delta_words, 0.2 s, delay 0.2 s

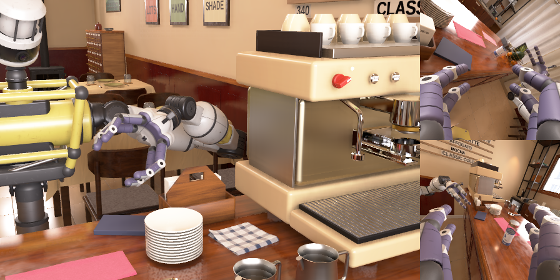R -687 268 1087, 100 7 4, 6 -23 -97, 202, tips 29 -117 235, 29 116 235, -29 116 235, -29 -116 235. L -271 397 1313, -50 31 -81, -65 -76 11, 118, tips 29 72 235, 29 -71 235, -29 -71 235, -29 71 235. Camera 539, 0 25 97, 100 0 0

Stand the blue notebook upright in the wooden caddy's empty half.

R right 0 tipaway 0i500500500m500500500r500500500 L left 7 down 6 near 19 tipaway 8 ccw 6 open 1t500500500i500499500m500499500r500501500
